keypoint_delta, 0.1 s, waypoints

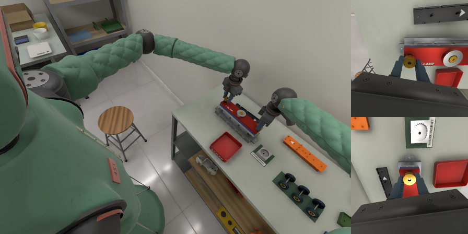R 462 667 445, 0 100 0, -67 0 -74, 30. L 326 668 633, 0 100 0, 38 0 -93, 31. Base. Camera 788, 3 81 59, 100 -3 0

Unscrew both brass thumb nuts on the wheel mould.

R501500500474500499523500500 L500500500511500522491500476 B500500500
